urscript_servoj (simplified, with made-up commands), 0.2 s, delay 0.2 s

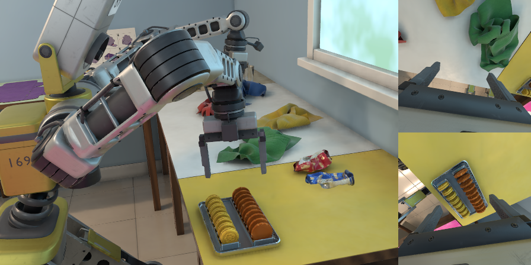R joints 133 33 -122 114 -63 78 -7, 382 -147 119, 3 -12 -99, 96 -28 6, 110. L joints 115 44 -102 70 109 -108 29, 490 309 180, -14 0 -99, 4 -100 0, 110. Torso joints 239. Base. Camera 194 -941 514, 13 93 -35, 98 -17 -7
right: servoj([2.3236, 0.5713, -2.1270, 1.9883, -1.1029, 1.3642, -0.1142])
right: rq_move(0)
left: servoj([2.0111, 0.7686, -1.7839, 1.2265, 1.9031, -1.8921, 0.5068])
left: rq_move(0)
set_torso([0.239])
set_base([0.000, 0.000, 0.0000])

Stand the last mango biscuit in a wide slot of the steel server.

right: servoj([2.3452, 0.9570, -2.1440, 1.9870, -1.1050, 1.1835, -0.1894])
left: servoj([2.0119, 0.7687, -1.7839, 1.2255, 1.9028, -1.8929, 0.5057])
set_base([0.000, 0.000, -0.0001])
